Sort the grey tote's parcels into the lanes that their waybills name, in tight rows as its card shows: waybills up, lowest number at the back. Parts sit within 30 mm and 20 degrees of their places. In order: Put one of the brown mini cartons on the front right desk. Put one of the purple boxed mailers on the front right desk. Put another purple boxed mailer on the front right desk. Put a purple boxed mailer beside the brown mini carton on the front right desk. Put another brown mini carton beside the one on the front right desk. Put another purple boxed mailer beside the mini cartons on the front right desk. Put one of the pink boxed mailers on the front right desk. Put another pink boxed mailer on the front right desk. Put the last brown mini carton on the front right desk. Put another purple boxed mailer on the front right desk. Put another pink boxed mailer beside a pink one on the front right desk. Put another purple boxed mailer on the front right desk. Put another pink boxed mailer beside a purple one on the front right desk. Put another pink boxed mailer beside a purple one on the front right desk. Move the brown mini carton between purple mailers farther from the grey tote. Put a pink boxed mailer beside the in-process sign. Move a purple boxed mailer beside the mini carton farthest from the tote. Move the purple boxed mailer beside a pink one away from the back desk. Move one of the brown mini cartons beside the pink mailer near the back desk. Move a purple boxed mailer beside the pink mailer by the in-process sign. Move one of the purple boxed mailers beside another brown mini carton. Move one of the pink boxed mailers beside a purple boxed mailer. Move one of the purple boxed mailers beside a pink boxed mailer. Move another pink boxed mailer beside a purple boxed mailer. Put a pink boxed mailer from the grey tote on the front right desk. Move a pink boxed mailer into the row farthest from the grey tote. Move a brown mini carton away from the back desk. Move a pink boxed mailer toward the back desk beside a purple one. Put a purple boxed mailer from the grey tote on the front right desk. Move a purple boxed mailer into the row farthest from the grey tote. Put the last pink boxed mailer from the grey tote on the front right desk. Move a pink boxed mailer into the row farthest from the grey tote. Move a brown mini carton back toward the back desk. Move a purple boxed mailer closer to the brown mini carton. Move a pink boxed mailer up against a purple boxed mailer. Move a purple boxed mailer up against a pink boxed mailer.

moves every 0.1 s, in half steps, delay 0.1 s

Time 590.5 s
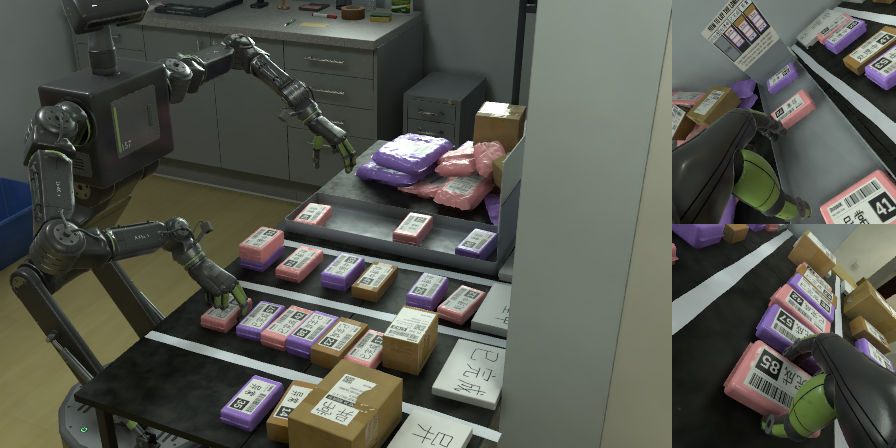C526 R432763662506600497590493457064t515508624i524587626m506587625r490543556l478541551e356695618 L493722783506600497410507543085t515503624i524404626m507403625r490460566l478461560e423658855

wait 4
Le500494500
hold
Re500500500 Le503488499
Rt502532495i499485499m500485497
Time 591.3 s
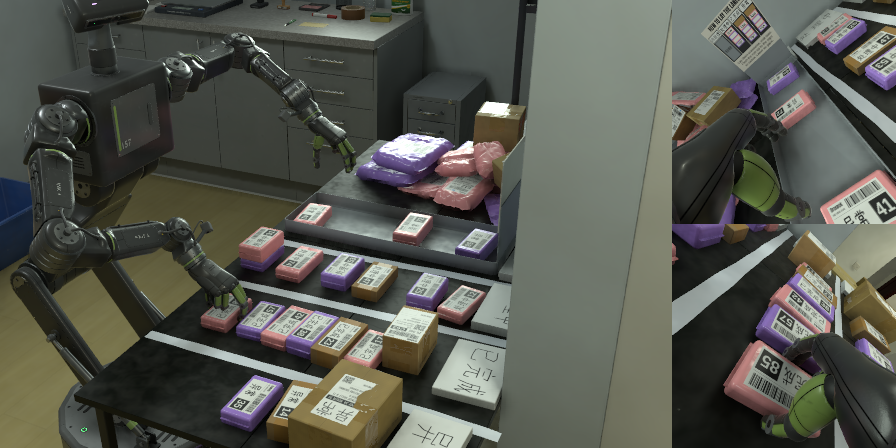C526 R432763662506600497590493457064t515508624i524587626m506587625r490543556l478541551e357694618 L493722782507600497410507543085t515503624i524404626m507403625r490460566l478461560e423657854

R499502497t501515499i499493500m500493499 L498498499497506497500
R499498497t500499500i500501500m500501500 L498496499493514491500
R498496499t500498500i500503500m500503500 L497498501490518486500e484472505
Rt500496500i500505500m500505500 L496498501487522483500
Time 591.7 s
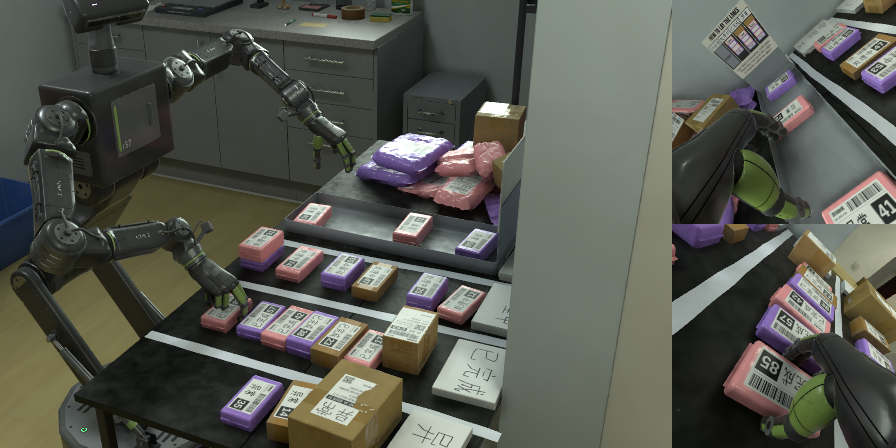C526 R432763662506600497590494457069t515505624i524589626m506589625r490543556l478541551e357694618 L493722782513599490416516551085t515503624i524404626m507403625r490460566l478461560e421653855

R496494499496500492500t500488499i500509500m500512500r500499502l500499501 L493498502485526482500
R492488499491500482500t500490500i500508500m500513500r500498506l500498505 L495498502485528482500
R489486502488500475500t500495500i500503500m500512499r500499504l500499504 L495500502487526483500
R488486504485500471500m500501500r500497504l501499506e484516503 L497498503488524481500
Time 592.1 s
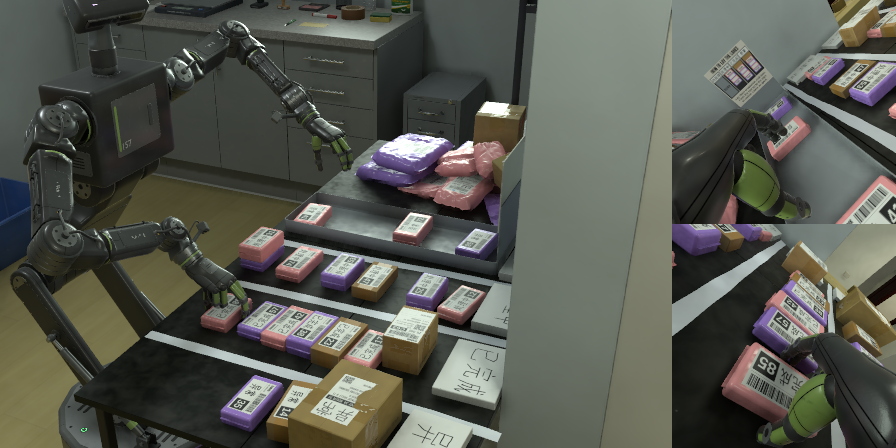C526 R431761662517598492589481458089t515495624i524597626m506601625r490541560l478540554e354696618 L493722783522595478429531563085t515503624i524404626m507403625r490460566l478461560e419648856

R488486504485500469500t500502500m500496500r500498504 L496498501487522483500
R490486503487500470500m500494500l501499504 L496500499489520488500
R498488499489500477500l500500502 L498498499494512492500
R508490494491500482500r500500502
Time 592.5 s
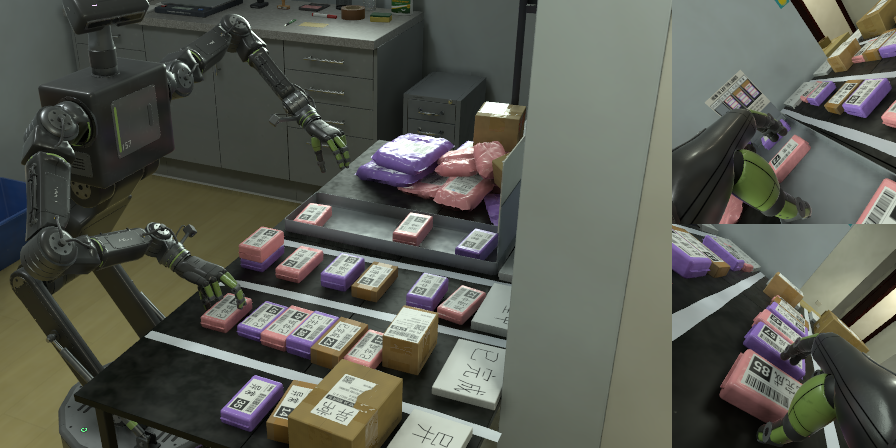C526 R431757662538591482582458461084t515497624i524596626m506596625r490539564l479539559e350700619 L493722783528591468441542569085t515503624i524404626m507403625r490460566l478461560e420644854

R518494489495500490500 L498496499498500499500
R524498487t500501500r500501501
R521498488r500501501
Rt501501501
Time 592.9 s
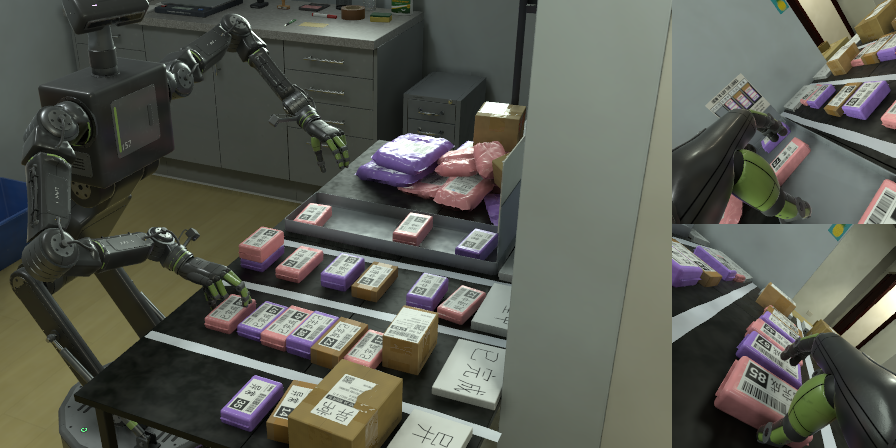C526 R435757660541589480581455462084t515497624i524596626m506596625r490540566l478539559e352700620 L493722783527590467441543569085t515503624i524404626m507403625r490460566l478461560e420644855

hold
hold
R504498495t500501500
R509498493
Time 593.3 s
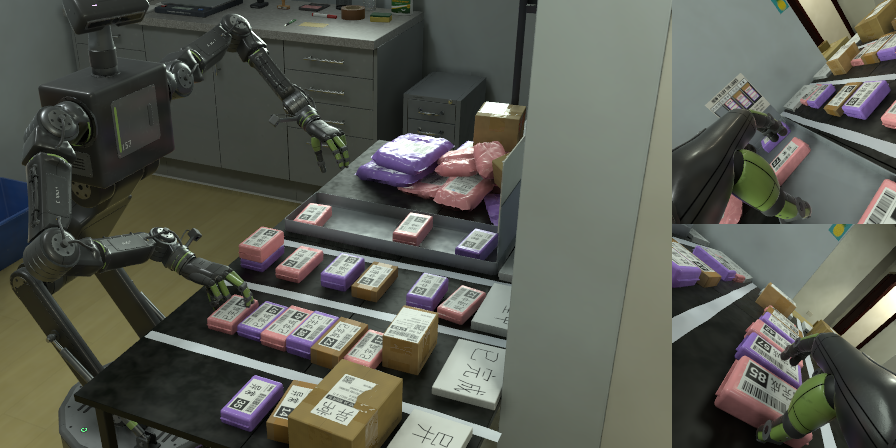C526 R436757659541589480581455462084t515497625i524596626m506596625r490540566l478539559e352700620 L493722783527590467441543569085t515503624i524404626m507403625r490460566l478461560e420644855

L499498497
R501500498
hold
hold
R506498496
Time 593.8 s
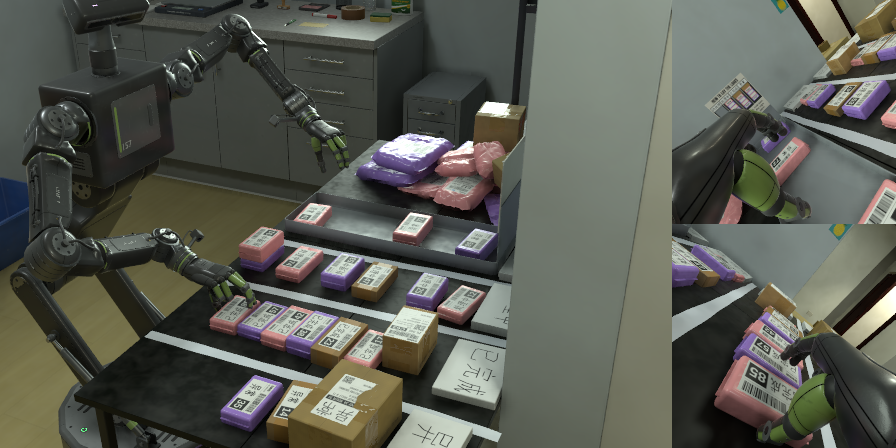C526 R437757659541589480581455462084t515497624i524596626m506596625r490540566l478539559e352700620 L493722783527590467441543569085t515503624i524404626m507403625r490460566l478461560e420644855

R511498493e511494499
R508498494
hold
hold
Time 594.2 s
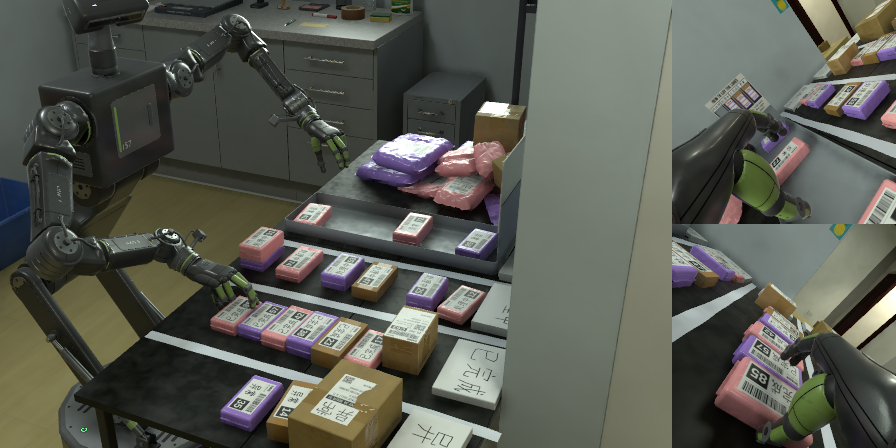C526 R439757659540589480581455462085t515496624i524596626m506596625r490540566l478539559e354699620 L493722783527590467441543569085t515503624i524404626m507403625r490460566l478461560e420644855

R504498495t500503500
R511498491
Rt500504500
Rt500505501
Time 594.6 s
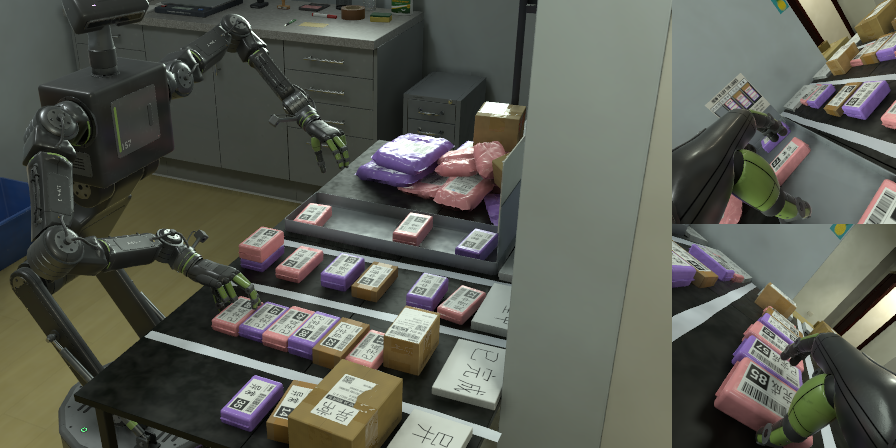C526 R440757658540589480581455462085t515496624i524596626m506596625r490540566l478539559e354699620 L493722783527590467441543569085t515503624i524404626m507403625r490460566l478461560e420644855

hold
Rt500505501
hold
Rt500505501
Rt500505501 Le494508504
Le489518509
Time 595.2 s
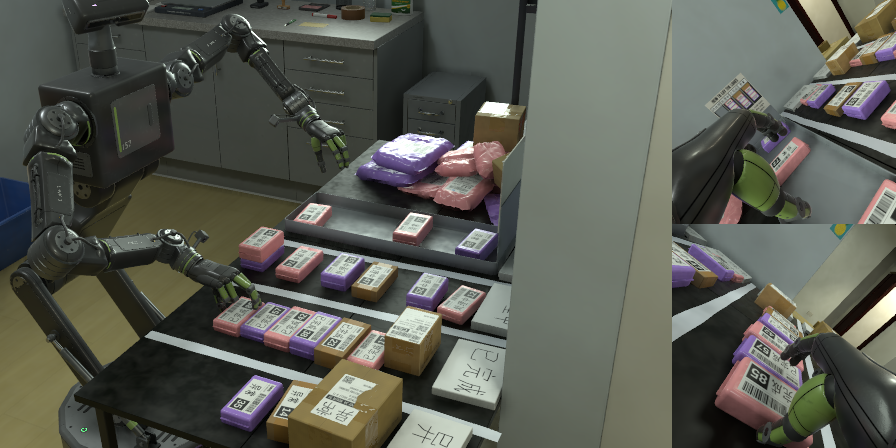C526 R440757658540589480581455462085t515497624i524596626m506596625r490540566l478539559e354699620 L493722783527591467441543569085t515503624i524404626m507403625r490460566l478461560e420645855

Rt500505501 Le491520507
Rt500505501 Le489516509
L498498499
Le494512504
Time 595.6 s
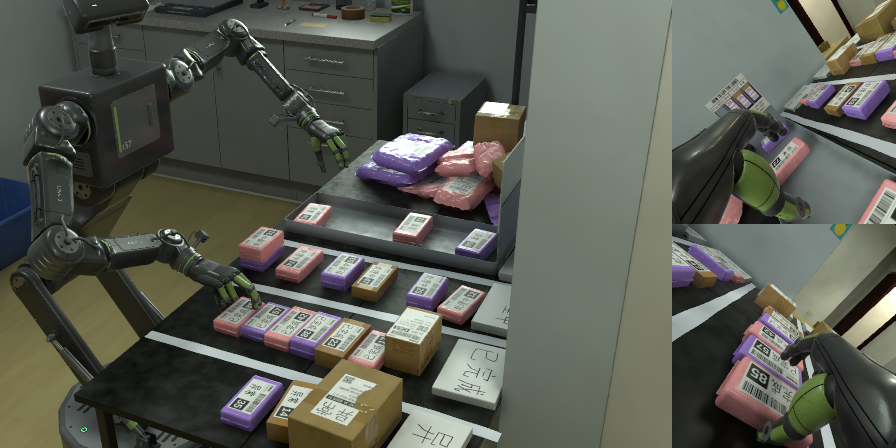C526 R440757658540589480581455462084t515497625i524596626m506596625r490540566l478539559e354699620 L493722783527590467441543569085t515503624i524404626m507403625r490460566l478461560e418649856

Le492512506
Rt501505500 L498498499
Le494510504
Le492512506
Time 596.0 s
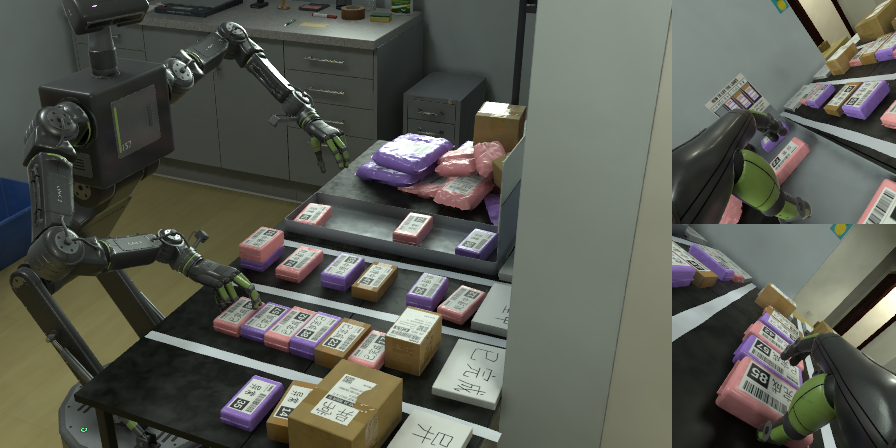C526 R440757658540589480581455462083t515498624i524596626m506596625r490540566l478539559e354699620 L493722783528590467441543569085t515503624i524404626m507403625r490460566l478461560e417651857

R497492501 L496502499501496503500
R490482503 L486516497506490506500
R490466503 L478526497509482510500
R493454502t500500501 L474532495510478514500
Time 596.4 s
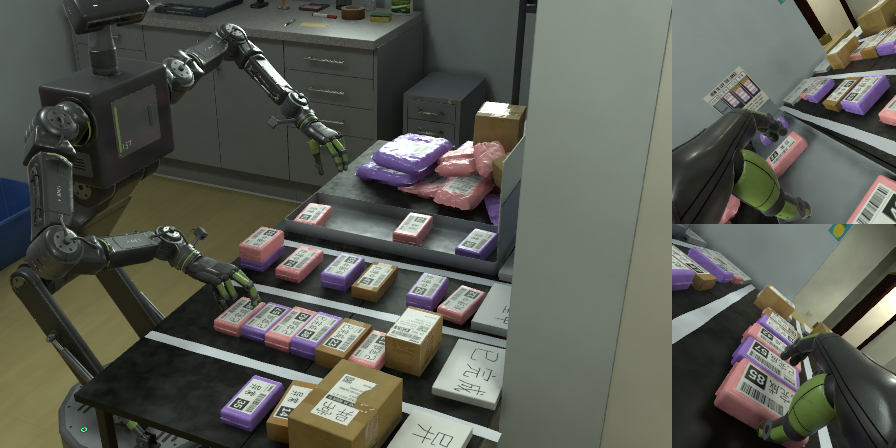C526 R439753658541589480581455462079t516502624i524596626m506596625r490540566l478539559e353698619 L491725783526593473435538566085t515503624i524404626m507403625r490460566l478461560e416652857

R498440499502500505500t500497500e505468485 L470538494509474516500e515494493
R501426496508500513500t499496500e513454481 L468542493511474517500
R506422496510500520500e518448479 L470540494512474515500
R505426498512500525500e521448482 L470542496512474515500
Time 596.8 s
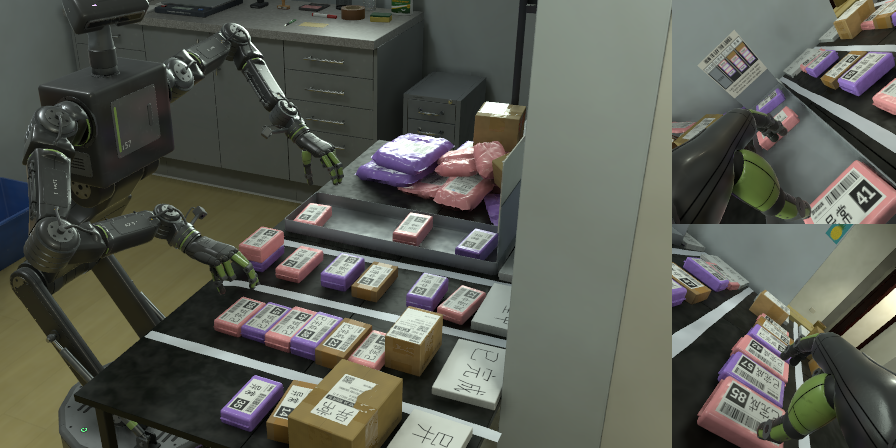C526 R440739658533593484584464460083t515498625i524596626m506596625r490540566l478539559e355690615 L484735782518597484419524554085t515503624i524404626m507403625r490460566l478461560e420652856

R505430498514500528500e524446485 L470542496511472517500
R503434497514500528500 L470542496511472517500
R503440497512500525500 L473544497512478515500
R503450497511500523500 L482548498507486509500
